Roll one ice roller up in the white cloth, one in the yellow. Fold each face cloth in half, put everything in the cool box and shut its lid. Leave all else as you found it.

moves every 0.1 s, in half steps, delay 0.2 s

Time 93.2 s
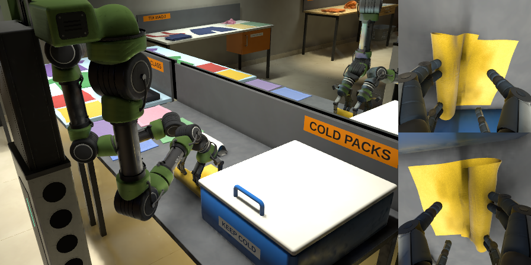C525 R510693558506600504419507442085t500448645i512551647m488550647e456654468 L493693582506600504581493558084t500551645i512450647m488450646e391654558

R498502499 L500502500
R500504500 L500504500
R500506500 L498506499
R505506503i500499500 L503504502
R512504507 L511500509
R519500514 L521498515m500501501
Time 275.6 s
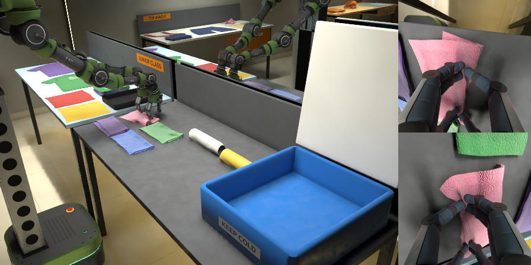C525 R427704751477596483423472443000t500492644i512507645m488507646e371621687 L407704779477596483577528557000t500508645i512492646m488491647e330614749

hold
hold
hold
L494496499
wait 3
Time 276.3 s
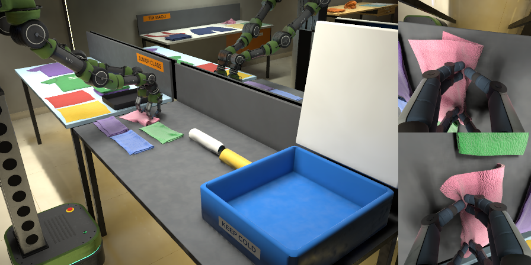C525 R427704751478596484423472443000t500492644i512507645m488507646e371622687 L407704779478596483577528557000t500508645i512492646m488491647e330614749

hold
R495492497501500498500 L494490499504500498500
R493484496503500495500 L492482495505500496500
R491474492504500493500 L490474494506500494500
R491468492505500492500 L488468493504500493500
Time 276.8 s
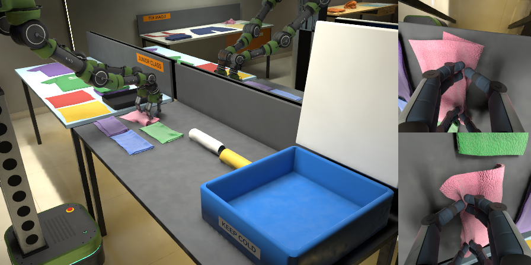C525 R427704751478596484423473443000t500492644i512507645m488507646e370622687 L407704779478596484577527557000t500508645i512492646m488491647e329616749

R489462491505500492500 L488464493505500492500
R491460492505500492500 L488460493505500492500
R493458496505500492500 L492458495506500490500
R495456497505500492500 L493456496506500490500
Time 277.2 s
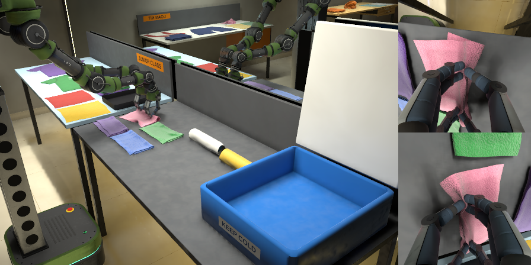C525 R426700750482597486422477442000t500492644i512507645m488507646e366628683 L406700778481597487578523558000t500508645i512492646m488491647e322624746

R497452498508500491500 L495454497508500491500
R497450498508500491500 L497450498508500491500
R499448497508500491500 L498448499508500491500
R499446497506500490500 L498448499506500490500
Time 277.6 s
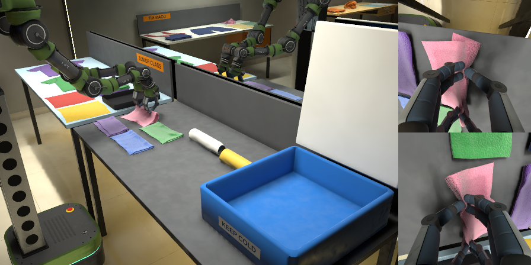C525 R425693750487599490421483441000t500492644i512507645m488507646e363632679 L405693777487599490579516559000t500508645i512492646m488491647e317630743

R500446500506500490500 L500448500506500490500
R500448500506500490500 L500450500507500493500
R502452501506500490500 L502450501507500493500
R505454503505500492500 L502454504507500493500
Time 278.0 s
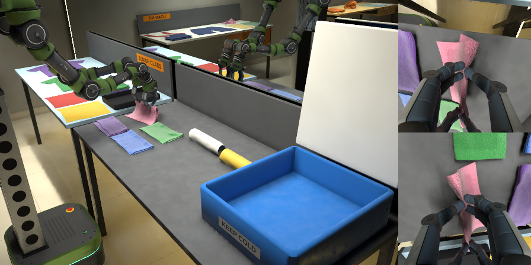C525 R425685750492600494420490441000t500492644i512507645m488507646e360635677 L406685777492600494580510559000t500508645i512492646m488491647e314633742

R507458507505500492500 L506456506505500492500
R511460509506500494500 L511460509505500492500
R516464512506500494500 L514462511504500493500
R519466514506500494500 L518466513506500494500
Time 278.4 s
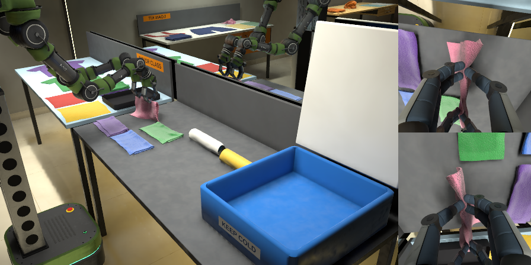C525 R426678751497600497420496441000t500492644i512507645m488507646e359636676 L406678778497600498580504559000t500508645i512492646m488491647e313634741

R521468516504500493500 L519468514506500494500
R521472516504500493500 L521472516
R520476513 L519474514503500495500
R519480512502500497500 L516480512503500495500
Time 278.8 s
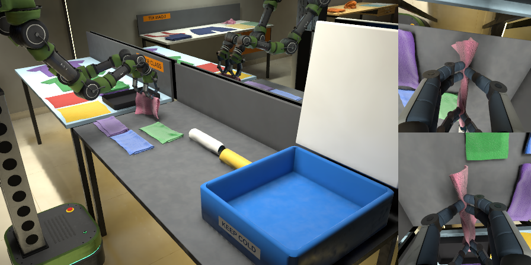C525 R429672753500600500420500441000t500492644i512507645m488507646e361634677 L409672780500600501580499559000t500508645i512492646m488491647e314632742

R514484509502500497500 L511484509
hold
R500496500
hold
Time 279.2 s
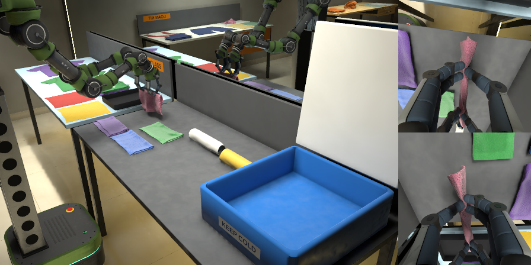C525 R433669756503600502420503440000t500492644i512507645m488507646e362632679 L413669782503600502580496559000t500508645i512492646m488491647e316631743

hold
hold
hold
L498500499
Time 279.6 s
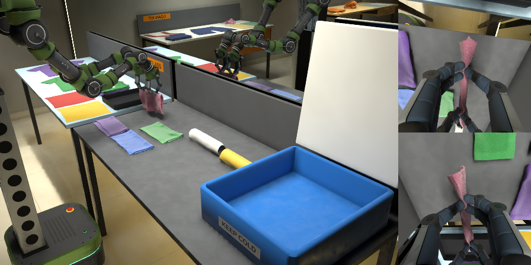C525 R433669756503600502420504440000t500492644i512507645m488507646e362632679 L413669783503600503580496559000t500508645i512492646m488491647e316630743

hold
hold
hold
hold
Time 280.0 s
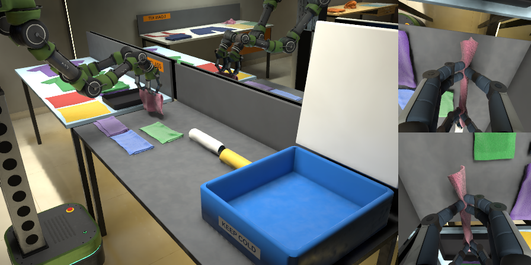C525 R433669756503600502420504440000t500492644i512507645m488507646e362632679 L413669783503600503580496559000t500508645i512492646m488491647e316630743

hold
hold
hold
hold
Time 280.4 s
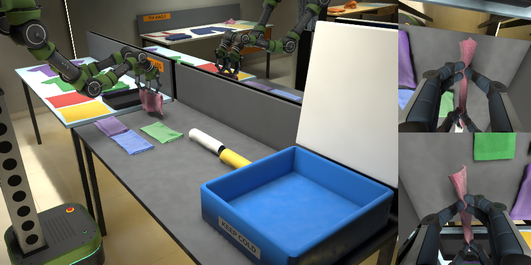C525 R433669756503600502420504440000t500492644i512507645m488507646e362632679 L413669783503600503580496559000t500508645i512492646m488491647e316630743

hold
hold
hold
hold
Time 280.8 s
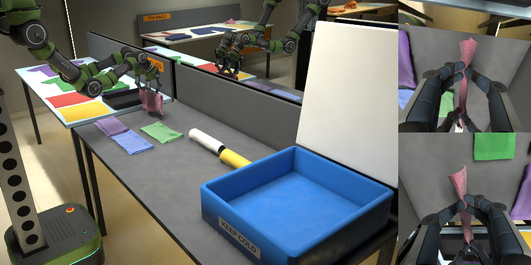C525 R433669756503600502420504440000t500492644i512507645m488507646e362632679 L413669783503600503580496559000t500508645i512492646m488491647e316630743

hold
hold
hold
hold
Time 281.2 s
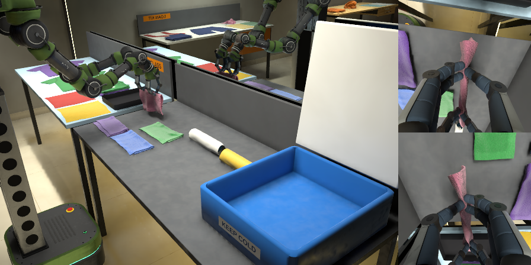C525 R433669756503600502420504440000t500492644i512507645m488507646e362632679 L413669783503600503580496559000t500508645i512492646m488491647e316630743

hold
R497506498501502498500 L497500498501500498500
R495512497502502497500 L495500497502500497500
R493520496505500496500 L493502493503500495500
R492524495507500493500 L491502492504502493500
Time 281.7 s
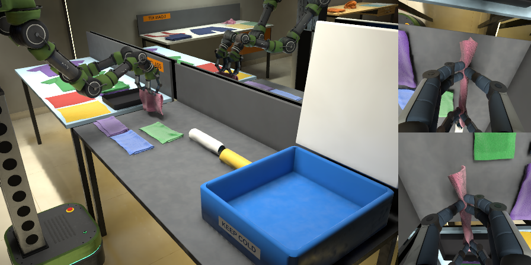C525 R433669756503600502420504441000t500492644i512507645m488507646e362632679 L413669783503600503580496559000t500508645i512492646m488491647e316630743

R491526492508500491500 L489504491505502492500
R486528489506500490500 L486508489506500490500
R481526486507500488500 L482514487507500488500
R476526482510500488500 L477518483510500488500
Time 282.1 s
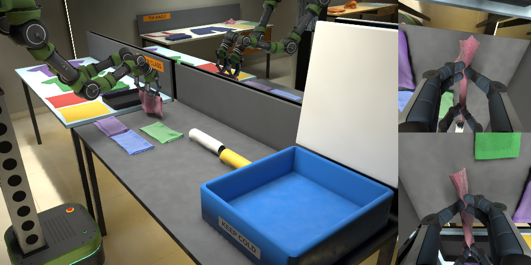C525 R432673755506600505420508441000t500492644i512507645m488507646e360635677 L412669782506600505581492559000t500508645i512492646m488491647e314633742

R472524480511500486500 L474524481511500486500
R469524478511500486500 L471526479511500486500
R469524478509500486500 L470528476509500486500
R468524475507500488500 L469530478507500488500
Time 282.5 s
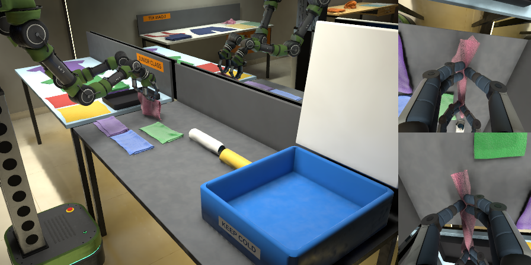C525 R429677753513599510420516442000t500492644i512506645m488507646e354640671 L409672780513599510580484558000t500508646i512492646m488491647e307638738

R468524475506500490500 L469532478506500490500
R468524475508500491500 L471534479508500491500
R467526477508500491500 L469534478508500491500
R465526476505500492500 L469534478508500491500
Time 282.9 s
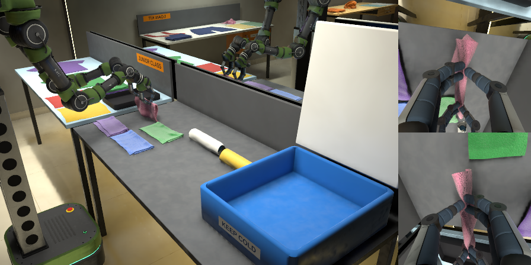C525 R425681750520597514422524443000t500492644i512506645m488506646e348645664 L405677776520597514578476557000t500508646i512492646m488491647e298643735

R465528476505500492500 L470536476505500492500
R465530476505500492500 L469538478505500492500
R468532475507500493500 L471538479505500492500
R468532475507500493500 L471538479505500492500
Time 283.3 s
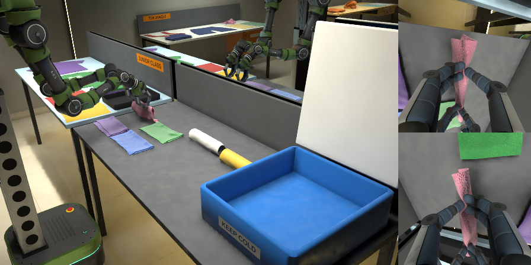C525 R420685746524595518423530444000t500492644i512506645m488506646e342648657 L401683773524595518577470556000t500508646i512492646m488491646e290647731

R467532477507500493500 L471538479505500492500
R467530477505500492500 L471538479504500493500
R469532478504500493500 L472536480504500493500
R470530476504500493500 L472534480506500494500
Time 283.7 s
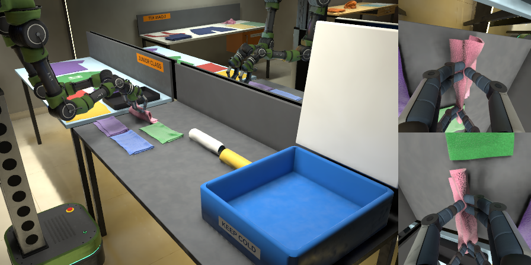C525 R415690743528594521424535445000t500492644i512506645m488506646e336650650 L396689770528594521576465555000t500508646i512492646m488491646e283649729

R471530479504500493500 L472534480506500494500
R471528479504500493500 L472532480504500493500
R471528479 L474530481503500495500
R472524480502500497500 L476528482
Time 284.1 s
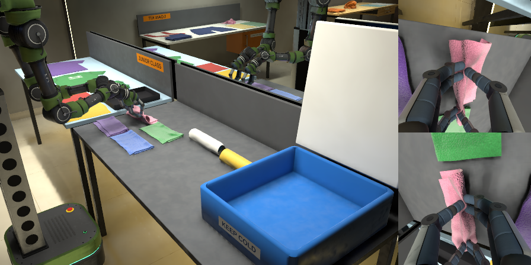C525 R410695739532592523426539446000t500492644i512506645m488506646e332652645 L392695767531592523574461554000t500508646i512492646m488491646e277651727

R472522480 L476524482502500497500
R474520481501500498500 L477522483
R476518482 L477520483
R477516483 L481518486
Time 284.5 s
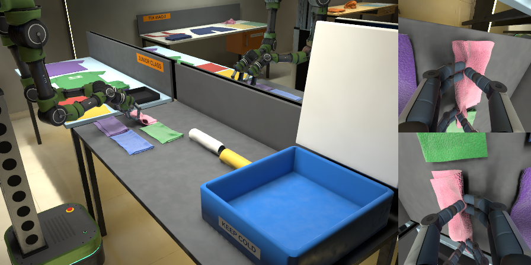C525 R406700736534591524427542446000t500492644i512506645m488506646e328652640 L388699764534591525573458554000t500508646i512492646m488491646e272652726

R479512484 L482514487
R481512486 L483512489
L488508493
hold
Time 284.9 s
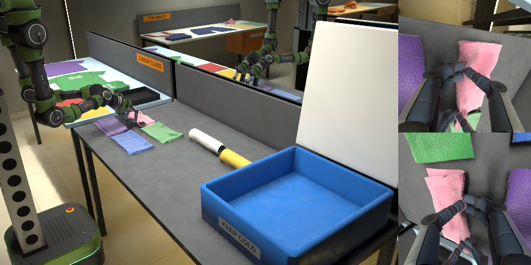C525 R402703734534591525427542446000t500492644i512506645m488506646e326652636 L385703762534591525573457554000t500508646i512492646m488491646e268652725

hold
hold
hold
R495500497 L497498498
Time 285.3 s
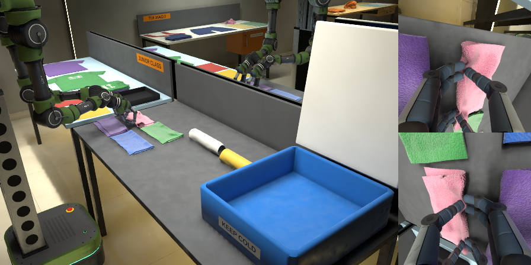C525 R401704733534591525427542446000t500492644i512506645m488506646e325652635 L384704761534591525573458554000t500508646i512492646m488491646e267652724

R494498494503500499500
R491498492 L495498497
R489498491 L493498496
R488498493501500498500 L493498496503500499500
R488498493 L493498496
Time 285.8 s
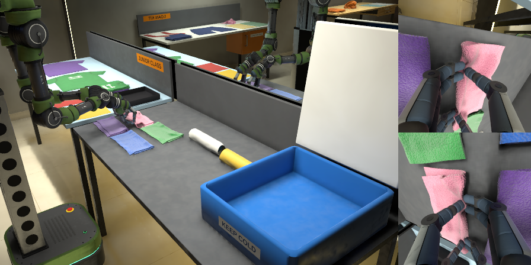C525 R400704732534591525427543447000t500492645i512506645m488506646e325652634 L384704761534591525573458554000t500508646i512492646m488491646e267652724

R488498493501500498500 L493498496
R491498492501500498500 L493498496
hold
hold
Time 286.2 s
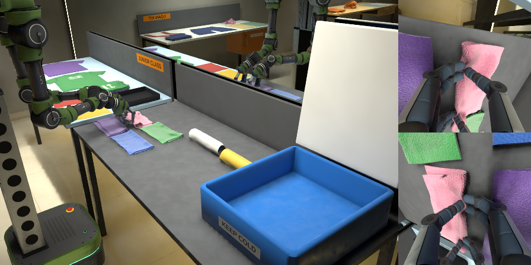C525 R399704731535590526427543447000t500492645i512506645m488506646e324652632 L383704760535590526573457553000t500508646i512492646m488491646e266652724

hold
R498498499
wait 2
Rt500520489i500486494m500486493 Lt500477487i500515492m500517492
Rt500504496i500500498m500500498 Lt500494495i500501497m500503497
R498498499t500486500i500516501m500516500 L498498499t500513499i500486500m500487500
R498496499t500480501i500521501m500521501 L498496499498498499500t500521500i500480501m500481500
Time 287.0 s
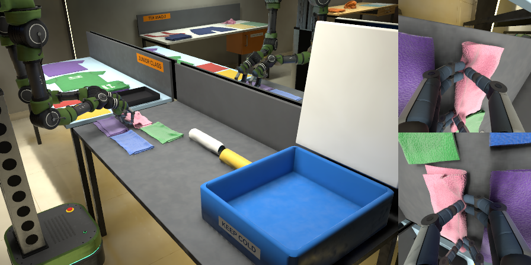C525 R398703730535590526427544447000t500492645i512506645m488506646e323652632 L382703760535590526573457553000t500508646i512492646m488491646e265652724

R497494498t500478502i500522502m500522501 Lt500523501i500479501m500479501
R497494498t500488501i500512501m500512501 L497494498t500513501i500488501m500488501
R497492498i500504500 L498492496t500504500i500496500m500496500
R497488498499498502500 L496488495499500502500
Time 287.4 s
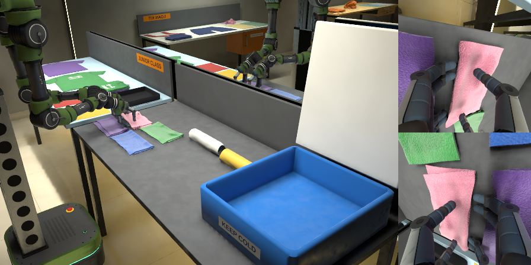C525 R398703730535590526427544447037t500472645i512526646m488526646e323652631 L382703760535590526572457554037t500528645i512474646m488473647e265652724

R495482497498500503500t500501500m500499500 L496482495498500503500
R493476496496500507500 L493476496497500505500
R493474496493500507500 L493472496496500507500
R493472496493500507500 L492472495495500508500
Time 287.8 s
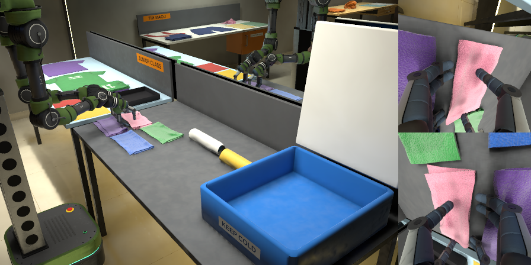C525 R398701730534590525427543446040t500471645i512528646m488528647e323652631 L382701759534591525573458554040t500529645i512472647m488472647e265652724

R492472495492500509500 L492472495492500509500
R493472493493500512500 L492472495491500511500
R491470492491500514500 L492470495490500512500
R491470492490500512500 L490470494490500515500
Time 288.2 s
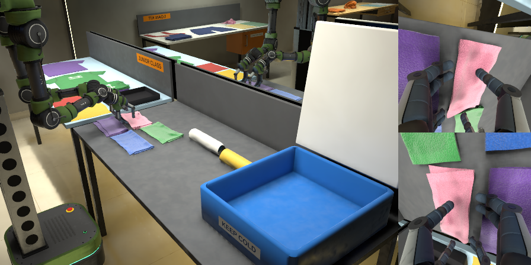C525 R396697729530593522425537445040t500471645i512528646m488528647e324652632 L381697759530593522574463556040t500529645i512472647m488472647e265652724

R490470494489500514500 L491470492490500515500
R490470494488500516500 L491470492488500516500
R490472494487500518500 L491472492488500516500
R488474493487500518500 L488474493488500516500
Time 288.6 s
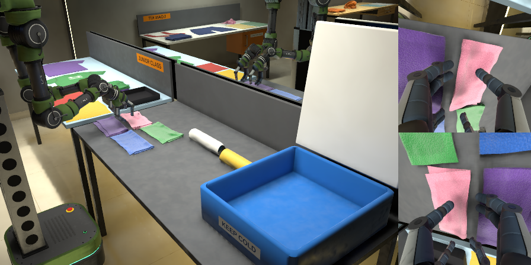C525 R395693728523596517423528443040t500471645i512528646m488528647e325652634 L379693758522596517577472557040t500529645i512472647m488472647e268652725

R486476491488500516500 L488476493488500516500
R486478491488500516500 L488478490488500516500
R486480489488500516500 L486480489487500518500
R486482489487500518500 L486482489487502518500
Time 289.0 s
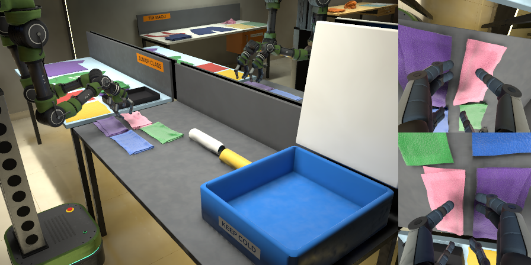C525 R393689727514599510421517442040t500471645i512528646m488528647e327652638 L378689757514599510579483559040t500529645i512472647m488472647e272652725

R486484489487500518500 L486484489487500518500
R485486490487500518500 L485486490489500517500
R488490493 L488490493493500512500
hold
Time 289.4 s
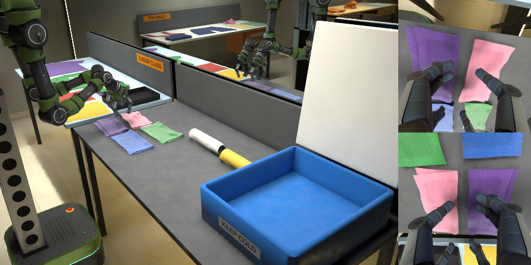C525 R391686725505600503419505441040t500471645i512528646m488528647e329652641 L375686755505600503580495560040t500529645i512472647m488472647e275651726

hold
hold
hold
hold
R495508497498500503500t500498500i500502500m500502500 L493508496498500503500t500502500i500498500m500498500
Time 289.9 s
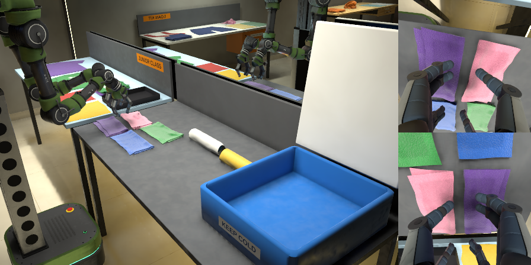C525 R390685724501600500419501441040t500471645i512528646m488528647e330652643 L374685754500600500580499560040t500529645i512472647m488472647e277651727

R490516494496500507500 L488516493494500506500
R485528490494500510500 L482528487492500509500
R482534487493500512500 L481534486491500511500
R482540487493500512500 L479540484493500512500
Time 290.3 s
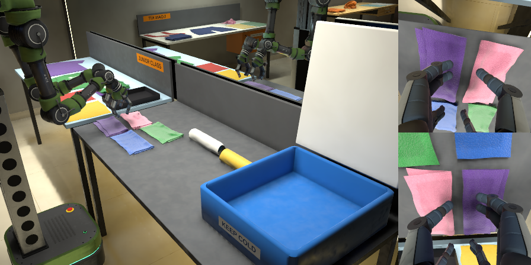C525 R389687724498600499419498441042t500470645i512529646m488529647e330652643 L373687753499600499580502560043t500531645i512471647m488471647e277651727

R482544487493500512500 L482544487493500512500
R486548491495500508500 L485548490494500510500
R490548494496500507500 L488548493
R493548496 L493548496
